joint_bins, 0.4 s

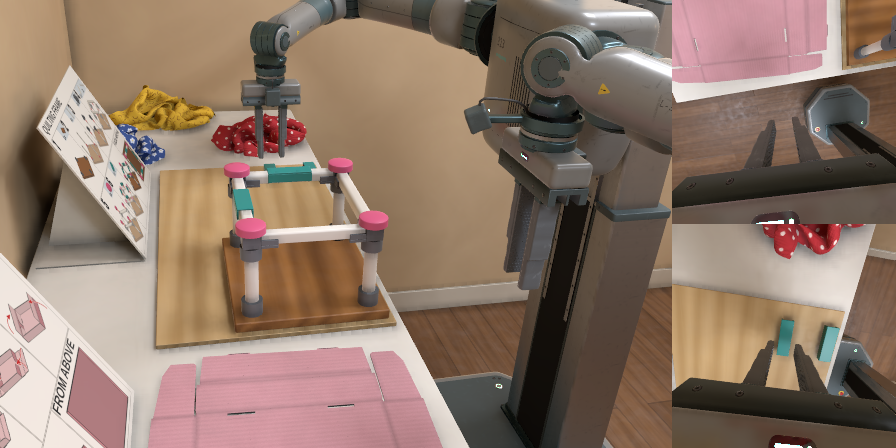R joints 94 66 -103 117 -93 81 -39, 511 -380 76, 0 0 -100, -100 0 0, 37. L joints 84 95 -64 141 106 -102 46, 313 448 222, 0 0 -100, -2 -100 0, 31. Torso joints 692. Base. Camera 714 1100 640, -21 -87 -45, -97 22 4

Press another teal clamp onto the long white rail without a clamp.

124 129 127 127 124 124 127 74 128 128 128 128 128 128 128 61 128 128 128 128
